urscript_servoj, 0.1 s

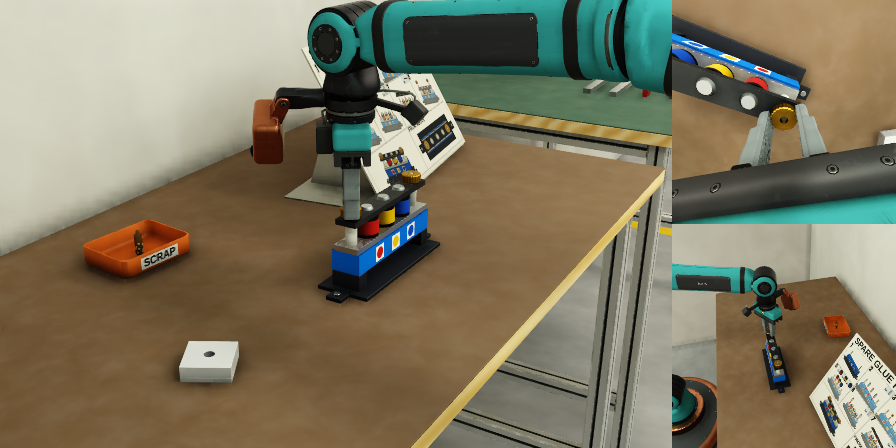R joints 23 -7 104 0 82 -43, 545 -206 124, 0 0 -100, -34 94 0, 27. Camera 205 878 573, 29 -87 -39, -95 -31 -1
servoj([0.4022, -0.1178, 1.8188, -0.0008, 1.4389, -0.7455])
rq_move(193)

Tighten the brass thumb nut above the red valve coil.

servoj([0.4022, -0.1170, 1.8182, -0.0003, 1.4403, -0.1349])
rq_move(255)
